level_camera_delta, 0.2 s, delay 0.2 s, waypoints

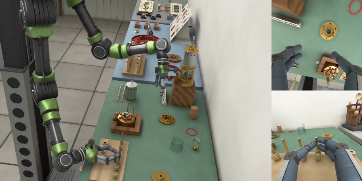R -10 992 1002, 100 0 -3, -3 -1 -100, 1, tips 0 -10 145, 12 9 146, -12 9 147. L 203 880 1411, 0 100 0, 10 0 -99, 74, tips 0 46 145, 12 -45 147, -12 -45 146. Base. Camera 1901, 4 54 84, 100 -8 0

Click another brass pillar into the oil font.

R500467500500500500499t500512495i500492497m500490496 L500500500500500500500t500500500i500500500m500500500
